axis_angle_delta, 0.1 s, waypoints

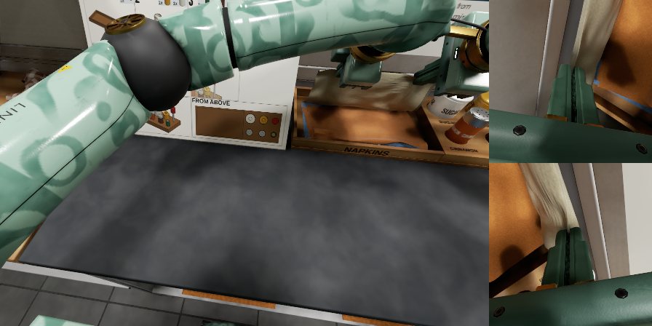R 650 -279 126, 64 1 -77, 77 -2 64, 2. L 648 -125 130, 65 -1 -76, -76 0 -65, 2. Base. Head 8 54. Camera 212 10 384, 58 9 -81, 15 -99 0

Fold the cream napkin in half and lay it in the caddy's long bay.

right position: 0.0 0.0 0.1; rotation: 0.06 -0.99 -0.16 0.4; gripper: 0.0
left position: -0.1 -0.1 0.1; rotation: -0.19 -0.98 0.07 0.6; gripper: 0.0
base: 0.0 0.1 0.0
head: -0.2 0.0
